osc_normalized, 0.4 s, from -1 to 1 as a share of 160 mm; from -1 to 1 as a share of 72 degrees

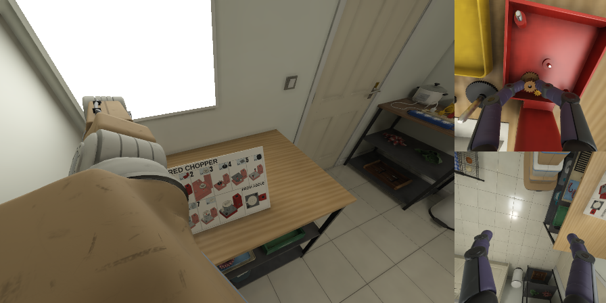R 410 -138 560, 0 0 -100, 0 100 0, 126, tips 0 -74 146, 0 74 147. L -33 675 34, 1 0 -100, 2 100 0, 15, tips 0 16 146, 0 -16 147. Base. Head 57 40. Camera 59 76 721, 41 64 -65, 84 -54 0

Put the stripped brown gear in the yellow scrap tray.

[0.000, 0.000, 0.000, 0.000, 0.000, 0.000, -1.00, 0.000, 0.000, 0.000, 0.000, 0.000, 0.000, 0.002, 0.002, 0.037, 0.000, 0.000, 0.000, 1.00, 0.000, -0.022, -0.010, 0.000, 0.035, -0.018, 0.000, 0.000, 0.000, 0.000, 0.000]
